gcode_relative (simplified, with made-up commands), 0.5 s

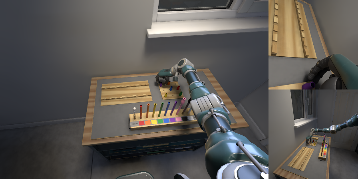R 659 -312 53, 0 0 -100, 64 76 0, 23, tips 15 27 124, 23 66 125, 7 66 125, -10 40 66, -22 39 60. Base. Head -10 52. Camera 129 -18 716, 60 -11 -79, -17 -98 0

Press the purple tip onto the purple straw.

G91 G1 X-0.2 Y0.0 Z0.0 A0.0 B0.0 C0.0 S14.7
M100 (thumb) -0.4 5.3 0.0
M100 (index) 0.0 -3.1 0.0
M100 (middle) 0.0 -4.9 0.0
